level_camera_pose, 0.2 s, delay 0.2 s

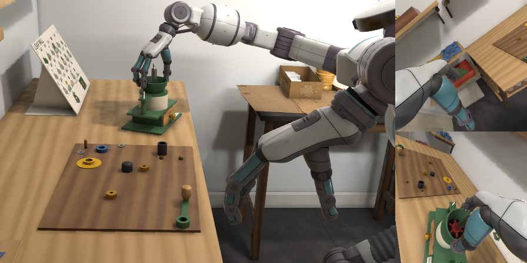R -130 501 1744, 0 100 1, -73 1 -68, 91, tips 21 4 153, 34 116 154, 9 116 154. L 145 376 652, 0 100 0, 100 0 4, 119, tips 21 13 152, 30 -130 154, 6 -130 154. Base. Camera 665, 2 37 93, 100 -5 0
R468625686500600501427501432091t500500500i500500500m500500500 L536594413500600500600500504119t500500500i500500500m500500500 B500500500

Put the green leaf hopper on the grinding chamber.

R468625686500600501427500432095t500498500i500502500m500502500
